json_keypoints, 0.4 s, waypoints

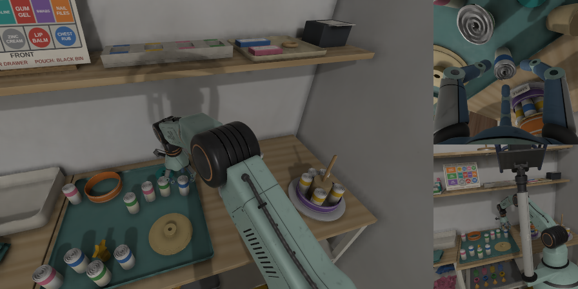R 631 100 101, 3 -10 -99, 27 -96 11, 58, tips 0 -37 146, 32 19 146, -32 19 147. Base. Camera 52 178 729, 72 -29 -63, -37 -93 0
{"arm": {"points": [627.6, 112.1, 220.1, 620.8, 136.9, 96.6, 641.7, 62.3, 105.0], "thumb": [0.0, -36.9, 146.3], "index": [31.8, 18.5, 146.4], "middle": [-32.2, 18.6, 146.6]}, "base": [0.0, 0.0, 0.000]}

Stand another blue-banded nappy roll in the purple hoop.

{"arm": {"points": [627.6, 111.7, 212.2, 621.1, 136.5, 88.7, 641.9, 62.1, 97.1], "thumb": [0.0, -37.0, 146.2], "index": [31.6, 18.1, 146.3], "middle": [-32.5, 19.1, 146.7]}, "base": [0.1, 0.1, 0.000]}
